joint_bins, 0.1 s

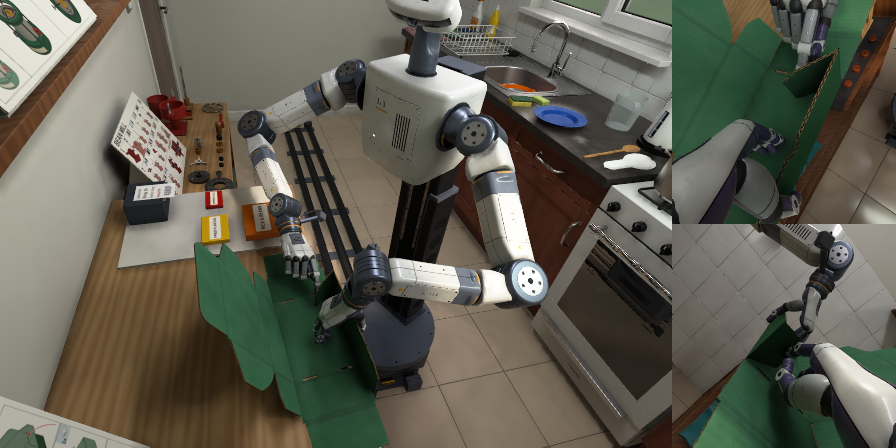R joints 56 34 -94 104 14 -11 34, 473 71 866, 31 44 -84, 19 84 50, 0, tips 33 78 95, 28 109 121, 5 40 64, -10 37 58, -22 37 54. L joints 34 48 -37 105 63 -84 -16, 488 258 883, -19 25 -95, -58 75 32, 64, tips 13 -16 123, 21 -97 127, 3 -93 125, -12 -100 122, -28 -103 103. Torso joints 731. Base. Camera 886 635 1654, -52 -57 -64, -77 64 5

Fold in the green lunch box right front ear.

135 123 121 123 132 134 128 0 128 128 128 128 128 128 128 128 128 128 128 128 128 128 128 128 128 128 128 128 128 128 178 128 128 128 128 128 128 128 128 128 128 128 128 128 128 128 128 128 128 128
